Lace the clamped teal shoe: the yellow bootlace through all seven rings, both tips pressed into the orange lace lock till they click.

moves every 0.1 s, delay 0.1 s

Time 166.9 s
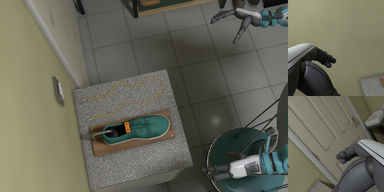C572 R572772404424523440439504579096t515488623i521606624m504606625e692760392 L555767282442579522576541551096t515512623i521394624m504394625e635776229

hold
Lm500502500
Li498500500m500519499
Li496500500m500544485
Li495500500m501554462
Lm502540457
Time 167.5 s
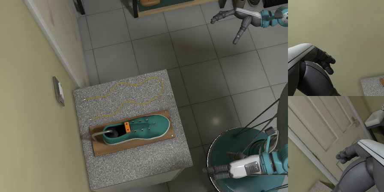C572 R572772404424523440439504579096t515488623i521606624m504606625e692760392 L555767282442579522576541551080t515512623i517394624m504440608e635776229

Li498500500m502517470
hold
Lm500501494
Lm500500495
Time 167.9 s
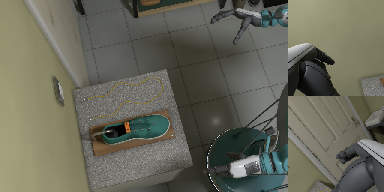C572 R572772404424523440439504579096t515488623i521606624m504606625e692760392 L555767282442579522576541551072t515512623i516395624m506457578e635776229

Rm500498500
Ri498500500m500481499
Ri496500500m500456485
Ri495500500m501446462
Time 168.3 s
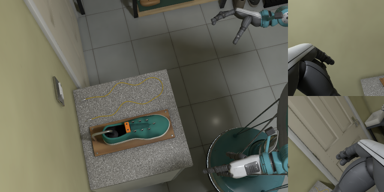C572 R572772404424523440439504579091t515488623i519605624m504583622e692760392 L555767282442579522576541551072t515512623i516395624m506457574e635776229

Rm502460457
Ri498500500m502483470
hold
Rm500499494
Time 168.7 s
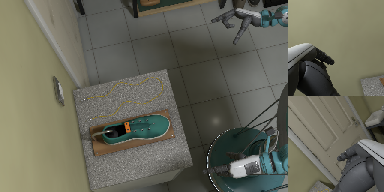C572 R572772404424523440439504579072t515488623i516605624m506544579e692760392 L555767282442579522576541551072t515512623i516395624m506457574e635776229

Rm500500495
B501496503
B502487512
B504474525
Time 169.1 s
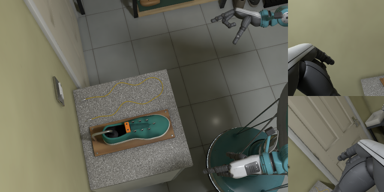C572 R570772404424523439438503578072t515488623i516605624m506544574e691760395 L555767282442579521575541552072t515512623i516394624m506457574e635776231

B506461536
B508450545
B510443551
B511440555
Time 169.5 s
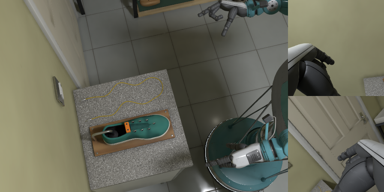C572 R556772414433523429428504569072t515488623i516605624m506544574e677760420 L557767291440579513567541561072t515512623i516394624m506457574e643776250

B512439557
B511441555
B510446550
B508454543
